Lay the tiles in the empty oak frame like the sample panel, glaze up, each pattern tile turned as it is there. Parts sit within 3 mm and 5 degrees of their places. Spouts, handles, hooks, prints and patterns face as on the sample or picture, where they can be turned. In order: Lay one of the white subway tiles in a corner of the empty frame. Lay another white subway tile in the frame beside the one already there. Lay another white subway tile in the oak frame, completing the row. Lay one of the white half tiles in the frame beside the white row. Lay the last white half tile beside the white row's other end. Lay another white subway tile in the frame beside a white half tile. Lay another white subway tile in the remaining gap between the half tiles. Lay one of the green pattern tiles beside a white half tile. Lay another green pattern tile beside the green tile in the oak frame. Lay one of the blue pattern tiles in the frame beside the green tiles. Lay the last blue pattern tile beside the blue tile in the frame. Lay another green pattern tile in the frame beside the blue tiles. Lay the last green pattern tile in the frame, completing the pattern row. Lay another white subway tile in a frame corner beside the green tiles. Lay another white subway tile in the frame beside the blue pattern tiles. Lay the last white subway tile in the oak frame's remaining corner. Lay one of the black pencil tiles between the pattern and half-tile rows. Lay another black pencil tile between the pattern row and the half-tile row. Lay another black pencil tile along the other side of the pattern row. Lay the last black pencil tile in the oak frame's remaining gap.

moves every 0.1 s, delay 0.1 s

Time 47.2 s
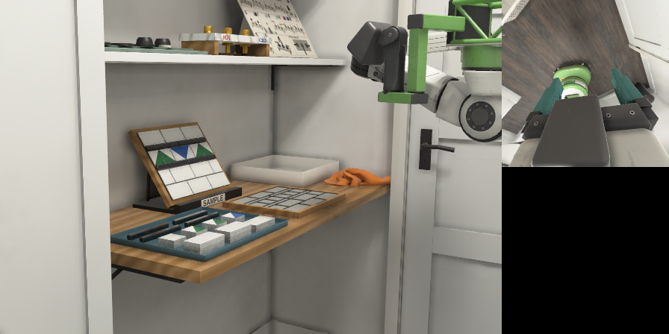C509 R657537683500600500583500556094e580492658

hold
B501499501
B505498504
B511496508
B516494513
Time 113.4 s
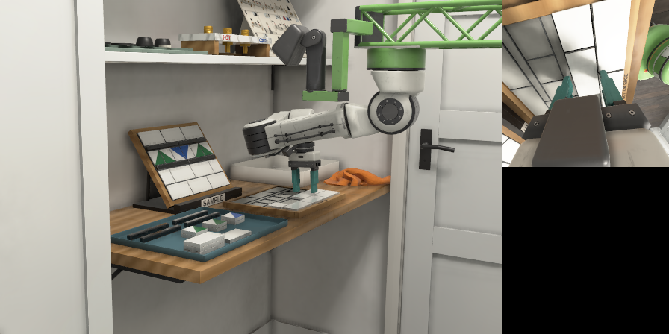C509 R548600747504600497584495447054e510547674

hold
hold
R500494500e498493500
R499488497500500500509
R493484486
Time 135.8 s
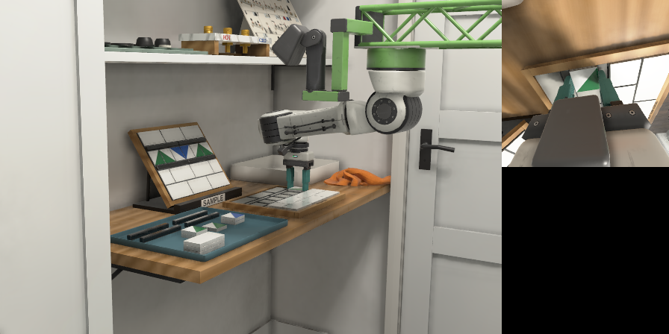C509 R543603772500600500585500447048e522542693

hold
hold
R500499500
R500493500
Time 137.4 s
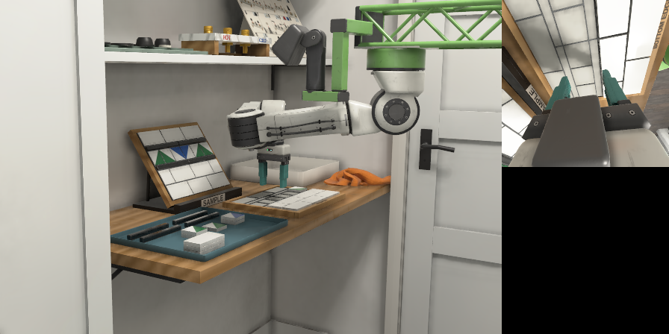C509 R517592726500600500585501447063e499539646

R472500449e496501446
R471499450e499499445
R471500450
R472500449
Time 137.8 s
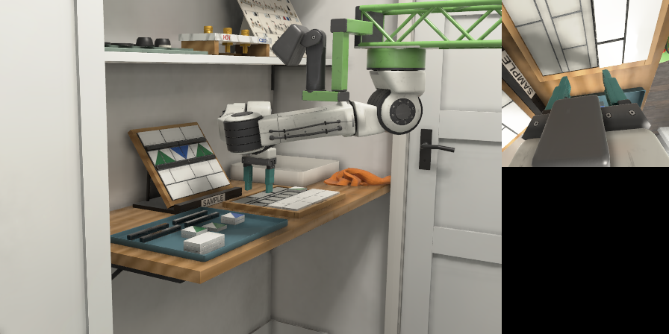C509 R507593708500600500585501447063e498539629

R472500449
R471500449e511497451
R471500449e513496453
R472499449e515496456
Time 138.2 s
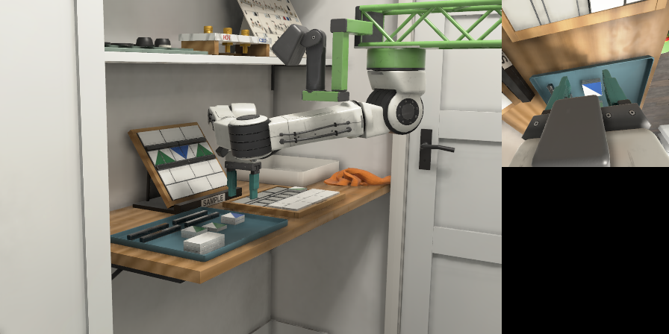C509 R495593687500600500585500447063e501540607

R472500450e517499458
R472502451e518498461
R473505453e517500468
R478510461e515503475
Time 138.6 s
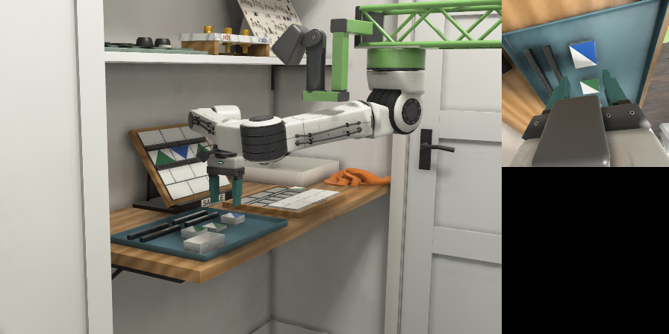C509 R483593666500600500585500447063e508539589

R484515471e512506482
R491515484
R496512494
R500506499
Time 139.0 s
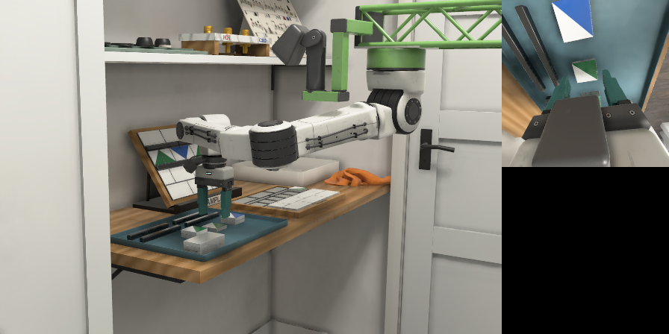C509 R477599656500600500585500447063e513541581

hold
R500500500
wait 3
R501505500
R501510500
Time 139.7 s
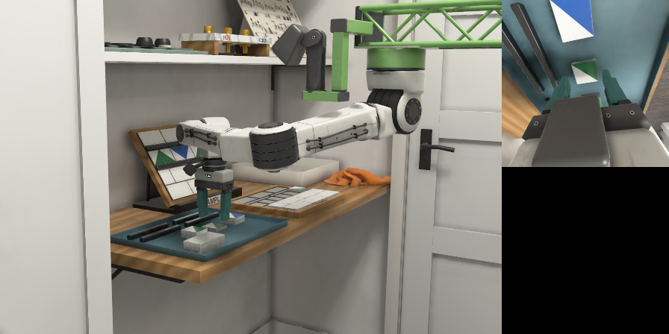C509 R477600655500600500585500447063e513542581

R500513500
R500512500
R500509500
R500505500
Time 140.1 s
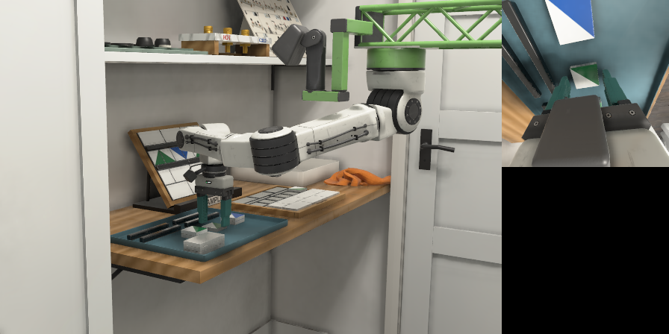C509 R477605656500600500585500447063e514544581

R500502500
hold
R500500500500500500460
R500500500500500500460
R500500500500500500460
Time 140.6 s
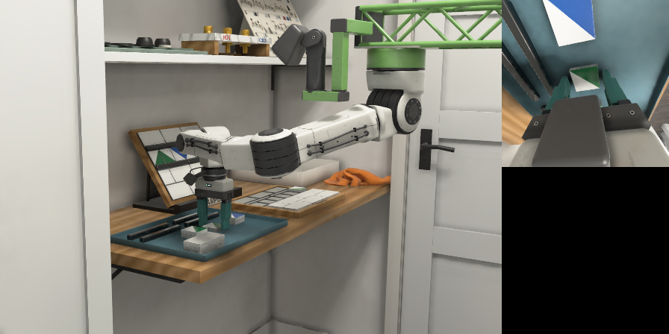C509 R477606655500600500585500447063e514545581

hold
R500499500500500500460
R500499500500500500460
R500499500500500500490
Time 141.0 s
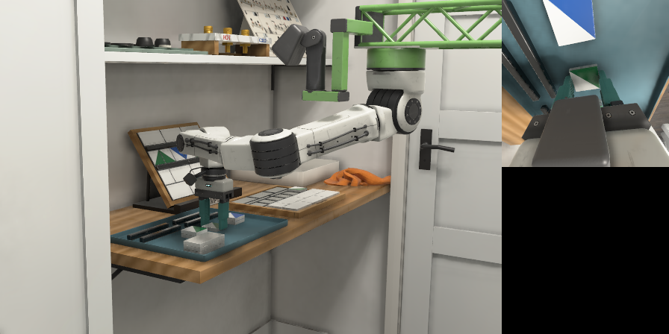C509 R477606656500600500585500447048e514545582

R501500500500500500490
R501499500500500500490
R500493500
R501485501
R505474510
R511468521e489482511
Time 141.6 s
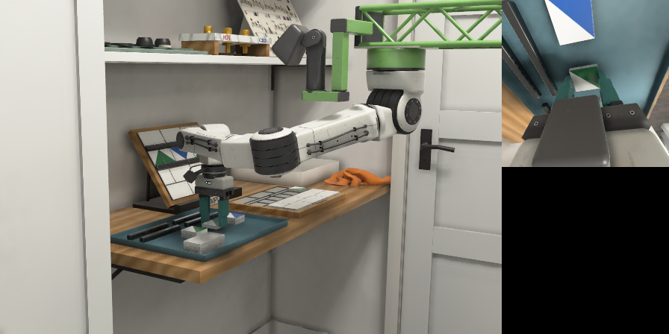C509 R477604656500600500585500447048e514544581

R519473534499500501500e484484521
R525483544499500502500e482491529
R528492550e481497537
R528496551500500501500e482500540
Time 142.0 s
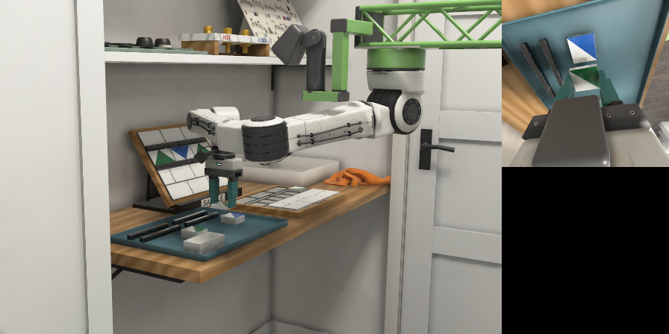C509 R484593668498600499585501447048e508538589

R528499551500500501500e483501544
R529500551500500502500e485501547
R529500551e487499550
R528499550500500501500
